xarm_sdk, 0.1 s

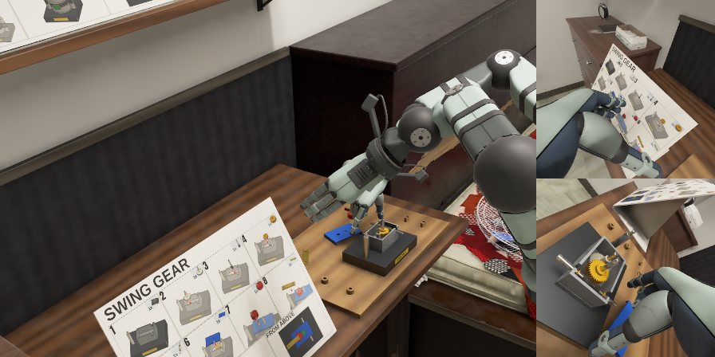R 524 -106 66, 8 -3 -100, 31 95 0, 60, tips 13 -10 103, 13 89 104, 5 36 62, -8 34 56. L 454 235 342, 65 -37 -66, -30 -93 23, 81, tips 13 10 103, 18 -89 104, 3 -89 105, -11 -90 102. Base. Camera 17 1098 882, 48 -74 -47, -86 -51 -7
right.set_servo_cartesian([523.9, -106.2, 65.7, 180.0, 5.0, 162.0])
right.set_gripper_position(635)
right.move_thumb(13.1, -10.4, 103.3)
right.move_index(12.7, 88.6, 103.9)
right.move_middle(5.2, 36.3, 62.0)
right.move_ring(-8.2, 33.7, 55.6)
left.set_servo_cartesian([454.3, 234.6, 342.1, 160.9, -45.6, -3.9])
left.set_gripper_position(850)
left.move_thumb(12.6, 10.3, 103.3)
left.move_index(17.8, -89.0, 104.3)
left.move_middle(3.4, -89.5, 105.3)
left.move_ring(-10.6, -90.1, 102.1)
base.move(0.0, 0.0, 0.0)

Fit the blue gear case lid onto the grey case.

right.set_servo_cartesian([551.5, -105.5, 65.0, 179.6, 14.7, 157.2])
right.set_gripper_position(634)
right.move_thumb(13.0, -10.5, 103.6)
right.move_index(12.8, 88.6, 104.3)
right.move_middle(5.2, 36.3, 61.7)
right.move_ring(-8.2, 33.8, 55.7)
left.set_servo_cartesian([454.1, 234.8, 342.1, 160.9, -45.5, -3.8])
base.move(-0.1, -0.2, 0.0)
